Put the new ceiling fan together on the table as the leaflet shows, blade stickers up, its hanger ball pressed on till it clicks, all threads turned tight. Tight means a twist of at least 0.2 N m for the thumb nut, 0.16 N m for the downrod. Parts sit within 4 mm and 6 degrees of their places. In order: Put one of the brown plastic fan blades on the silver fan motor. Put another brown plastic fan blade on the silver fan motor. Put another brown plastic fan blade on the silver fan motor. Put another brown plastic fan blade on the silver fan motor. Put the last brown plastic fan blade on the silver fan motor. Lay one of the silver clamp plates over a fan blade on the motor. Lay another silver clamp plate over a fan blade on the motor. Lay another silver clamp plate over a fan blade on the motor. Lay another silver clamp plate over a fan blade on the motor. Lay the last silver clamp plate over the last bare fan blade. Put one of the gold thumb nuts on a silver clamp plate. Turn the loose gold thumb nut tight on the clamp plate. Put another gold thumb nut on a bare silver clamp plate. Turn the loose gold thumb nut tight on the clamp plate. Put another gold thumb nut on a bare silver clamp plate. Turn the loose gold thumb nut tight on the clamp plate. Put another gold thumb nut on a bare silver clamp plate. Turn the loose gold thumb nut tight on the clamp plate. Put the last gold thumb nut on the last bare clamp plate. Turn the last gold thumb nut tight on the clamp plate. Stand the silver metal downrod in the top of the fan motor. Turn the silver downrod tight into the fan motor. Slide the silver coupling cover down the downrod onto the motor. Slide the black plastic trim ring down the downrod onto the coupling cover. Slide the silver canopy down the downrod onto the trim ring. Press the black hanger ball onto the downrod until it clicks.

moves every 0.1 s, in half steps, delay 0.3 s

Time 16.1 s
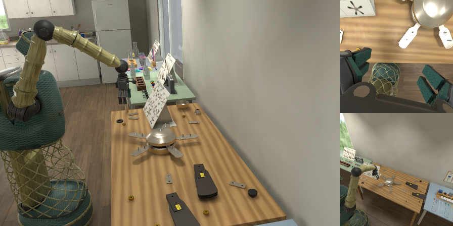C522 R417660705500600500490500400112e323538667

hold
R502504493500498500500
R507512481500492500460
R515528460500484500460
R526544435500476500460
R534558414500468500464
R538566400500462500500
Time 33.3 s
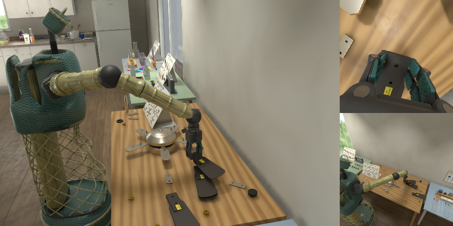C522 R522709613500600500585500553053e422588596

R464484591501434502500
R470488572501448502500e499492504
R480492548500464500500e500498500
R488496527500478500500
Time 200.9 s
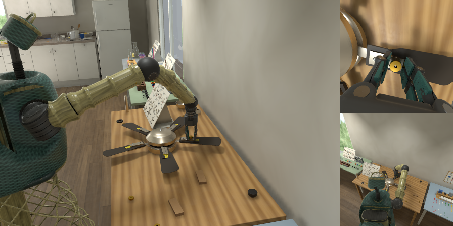C522 R523709664500600499600500491034e469579585

R501498502500402500480
R498500501500440500500
hold
R502500499500498500500
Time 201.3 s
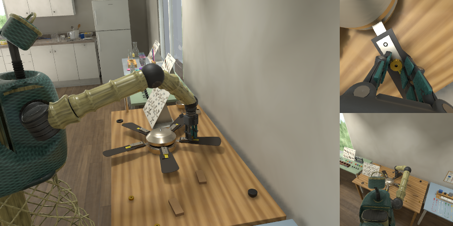C522 R523709664500600499573501569034e474585577

R502500499500510500500e501502496
R502500499500550500500e494492508
R502500499500590500500
R500500500500610500500
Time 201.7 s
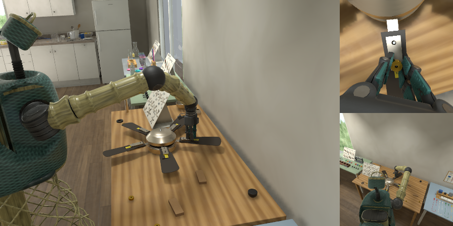C522 R523709664500600499552501586023e475587575

R500500500499616498500e481474531
R500500500499616498500
R502500499499614498500
R502500499499616498500
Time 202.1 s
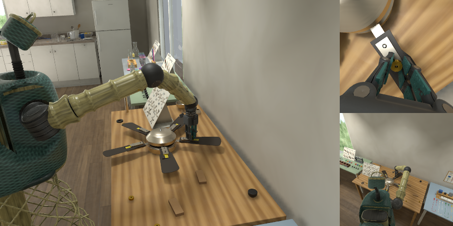C522 R523709664499600500589501546023e473583579

R500500500499616498500
R500500500499616498500
R500500500499614498500
R500500500500614500500e471486547
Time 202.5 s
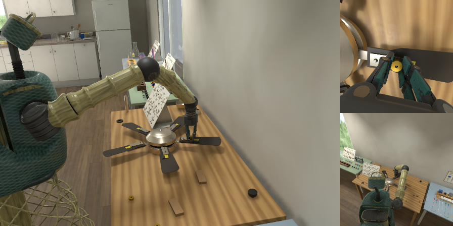C522 R523709664499600500593501462023e468578587

R500500500500614500500
R500500500498612501500
R500500500498614501500e465494549
R500500500497614499500
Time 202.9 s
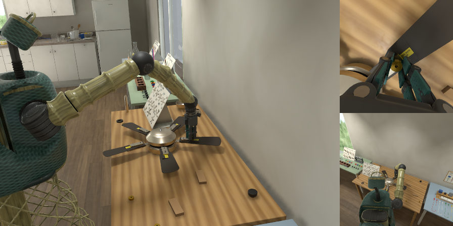C522 R523709664500600500532500405023e461573597

R500500500497614499500
R500500500497614499500
R500500500497614499500e465504549
R500502500498614501500
